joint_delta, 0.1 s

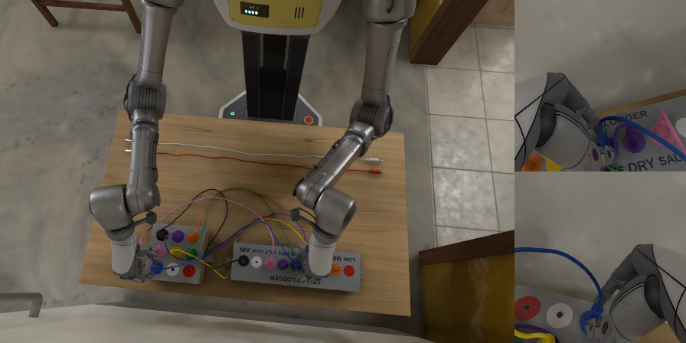R joints 27 18 -8 92 21 -73 33, 725 -257 90, 6 33 -94, 98 -17 0, 8, tips 16 34 134, 17 68 135, 7 47 77, -11 43 70. L joints 23 12 -24 98 8 -73 50, 681 122 67, 6 -32 -95, -98 -18 0, 5, tips 16 -36 134, 17 -66 135, 7 -47 76, -11 -43 69. Torso joints 831. Base. Camera 748 27 1045, -31 -4 -95, -10 99 -1

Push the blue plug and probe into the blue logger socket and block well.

R509508507525508468506507t499495501i499503500m500500503r500500501 L510505509529510464499507t499505500i500497500m500499507r500500502
